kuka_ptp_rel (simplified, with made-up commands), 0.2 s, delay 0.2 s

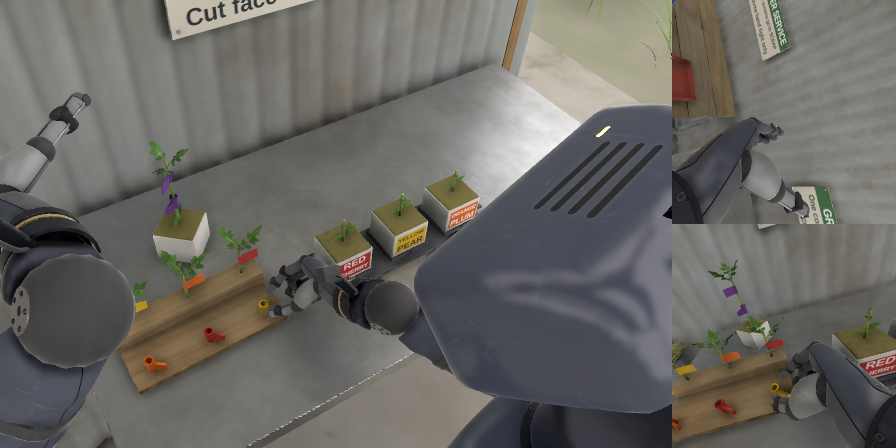R joints 5 13 -29 111 -4 -50 81, 541 -39 43, 38 67 -64, 89 -46 4, 14, tips 15 27 125, 15 68 126, 6 44 74, -10 40 66, -21 39 60. L joints 56 30 -14 141 20 -106 144, 511 203 508, 83 -55 11, -55 -75 38, 96, tips 15 12 123, 21 -106 124, 4 -106 125, -13 -107 122, -28 -104 102. Torso joints 711. Camera 1 228 858, 56 -39 -73, -55 -83 2

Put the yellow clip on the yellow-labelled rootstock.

R: PTP_REL {A1 0.47, A2 0.26, A3 -0.88, A4 -1.04, A5 -0.66, A6 0.69, A7 1.29}
R: GRIP(0.1)
R: SET_thumb({thumb_x 0.1, thumb_y 4.0, thumb_z 0.1})
R: SET_index({index_x 0.6, index_y -4.7, index_z 0.1})
L: PTP_REL {A1 -0.11, A2 0.01, A3 -0.03, A4 0.05, A5 -0.07, A6 0.06, A7 0.02}
